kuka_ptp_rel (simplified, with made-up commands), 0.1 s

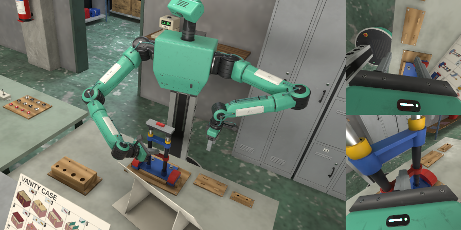R joints 53 27 -79 78 -49 78 -101, 473 -5 177, -64 69 -34, 73 68 2, 0. L joints 92 63 -113 135 75 -74 -28, 386 259 240, 0 -1 -100, 98 -21 0, 60. Torso joints 715. Base. Camera 1537 269 1141, -82 -16 -55, -26 96 10

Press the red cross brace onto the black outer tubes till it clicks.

R: PTP_REL {A1 0.26, A2 0.25, A3 0.13, A4 0.67, A5 0.09, A6 -0.06, A7 0.56}
R: GRIP(0.3)
